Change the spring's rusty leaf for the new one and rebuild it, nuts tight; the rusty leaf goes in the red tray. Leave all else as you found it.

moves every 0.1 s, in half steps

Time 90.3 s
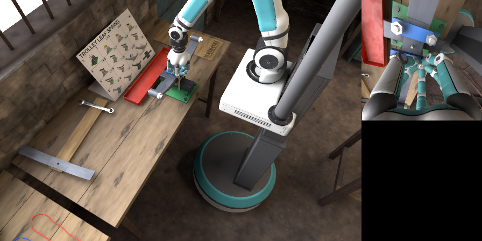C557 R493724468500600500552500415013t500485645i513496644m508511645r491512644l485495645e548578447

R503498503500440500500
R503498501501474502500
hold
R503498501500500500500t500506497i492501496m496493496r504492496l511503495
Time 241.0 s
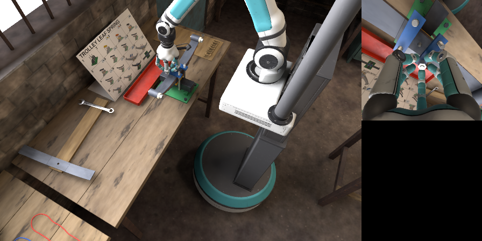C557 R480723475500600500424500436029t500478646i521493646m513518646r487518646l478493646e541582451

R503500501500602500500
R503498501498602501500
R503498501498602501500
R503498501500604500500
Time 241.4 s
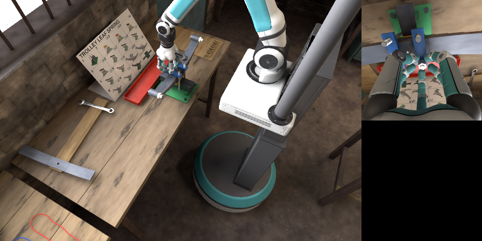C557 R480723475500600500400500508030t500477646i521493646m514519647r487518646l478493646e541582451

R503498501500602500500
R502498499500602500500
R504498501500602500500
R504498501500602500500
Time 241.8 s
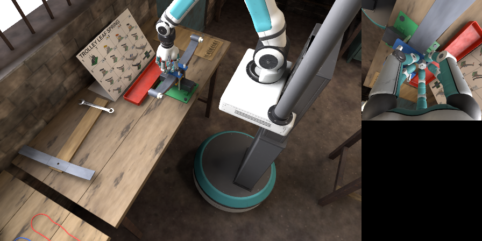C557 R480723475500600500435500576030t500477646i521493646m514519647r487519646l478493646e541582451

R503498501500602500500
R503498501500602500500
R503498501500602500500
R503498501501602502500
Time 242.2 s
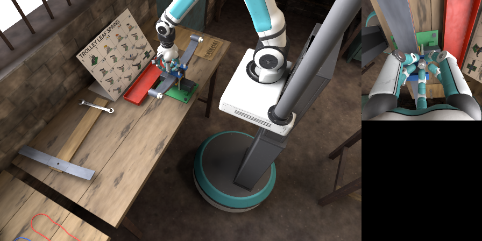C557 R480723475500600500508500600030t500477646i521493646m514519647r487519646l478493646e541582451

R503498501501602502500
R502498499500602500500
R503498501500602500500
R503498501500602500500
